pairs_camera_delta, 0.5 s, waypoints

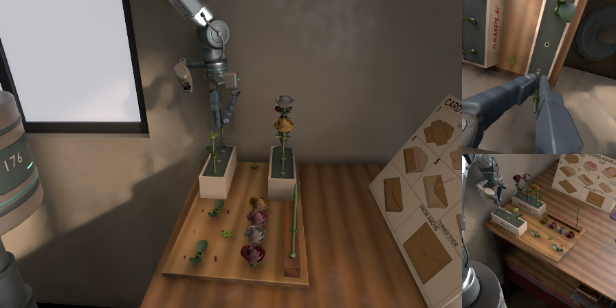R -30 -92 973, 7 91 41, -99 0 16, 5. Base. Camera 1302, -4 -91 -41

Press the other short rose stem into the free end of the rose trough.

position x=+0 y=+6 z=+3 rotation rx=+0.1 ry=+0.0 rz=+0.0 grip=-5 | base forward=+0 left=+0 turn_left=+0.0
